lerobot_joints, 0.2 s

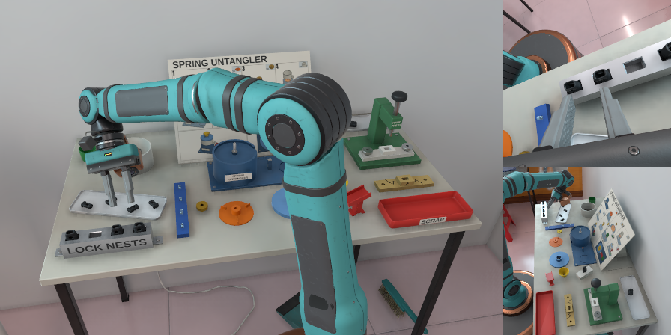R joints -32 8 103 22 104 52, 471 357 103, -65 3 -76, 28 94 -20, 31. Base. Camera -351 371 771, 74 -30 -60, -38 -93 0
{"j1.pos": -32.3, "j2.pos": 7.6, "j3.pos": 102.6, "j4.pos": 22.3, "j5.pos": 103.6, "j6.pos": 51.5, "grip.pos": 28, "forward.pos": 0.0, "left.pos": 0.0, "turn_left.pos": 0.0}

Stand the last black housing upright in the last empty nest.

{"j1.pos": -24.9, "j2.pos": 2.3, "j3.pos": 105.6, "j4.pos": 20.9, "j5.pos": 101.3, "j6.pos": 55.3, "grip.pos": 28, "forward.pos": 0.0, "left.pos": 0.0, "turn_left.pos": 0.0}
